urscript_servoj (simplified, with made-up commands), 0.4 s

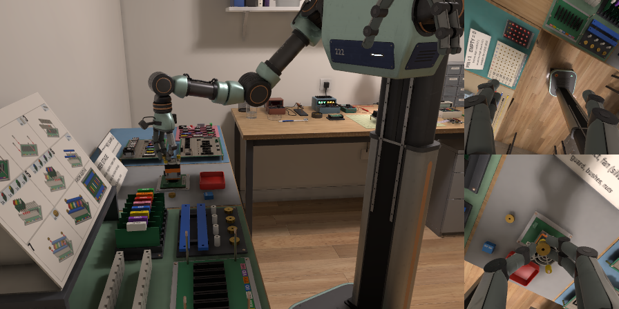R joints 32 16 69 14 -102 71, 575 -361 111, 0 0 -100, 23 -97 0, 12, tips 0 -15 145, 12 15 146, -12 15 146. L joints -2 146 113 -36 69 -77, 411 362 495, 0 0 -100, 0 -100 0, 126, tips 0 75 145, 12 -74 147, -12 -74 147. Torso joints 806. Base. Camera 948 782 526, -45 -83 -33, -88 48 0
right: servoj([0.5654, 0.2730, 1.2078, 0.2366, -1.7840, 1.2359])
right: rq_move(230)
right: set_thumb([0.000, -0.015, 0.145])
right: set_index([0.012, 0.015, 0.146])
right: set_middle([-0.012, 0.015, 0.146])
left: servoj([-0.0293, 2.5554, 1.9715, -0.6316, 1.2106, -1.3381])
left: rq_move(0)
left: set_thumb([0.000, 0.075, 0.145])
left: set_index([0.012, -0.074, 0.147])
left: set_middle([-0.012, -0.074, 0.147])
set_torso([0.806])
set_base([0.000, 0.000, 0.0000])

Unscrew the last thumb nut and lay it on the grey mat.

right: servoj([0.5619, 0.2802, 1.2130, 0.2484, -1.7866, 0.3178])
right: rq_move(255)
right: set_thumb([0.000, -0.004, 0.141])
right: set_index([0.012, 0.007, 0.144])
right: set_middle([-0.012, 0.007, 0.143])
left: servoj([-0.0285, 2.5547, 1.9724, -0.6321, 1.2105, -1.3376])
